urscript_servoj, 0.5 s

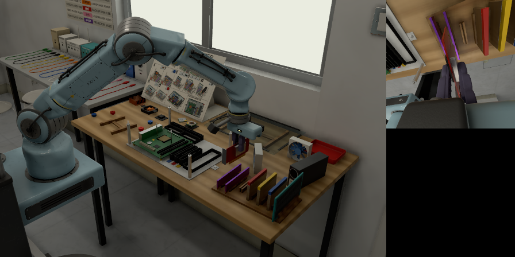R joints 62 45 24 82 -39 66 -47, 459 -441 155, 0 -1 -100, -6 -100 1, 12. Torso joints 475. Base. Camera -375 -1028 742, 65 60 -46, 68 -73 0
servoj([1.0776, 0.7941, 0.4170, 1.4353, -0.6770, 1.1471, -0.8262])
rq_move(214)
set_torso([0.475])
set_base([0.000, 0.000, 0.0000])

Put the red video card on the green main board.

servoj([0.9099, 0.5591, 0.3293, 1.8721, -0.4972, 0.8760, -0.0451])
rq_move(254)
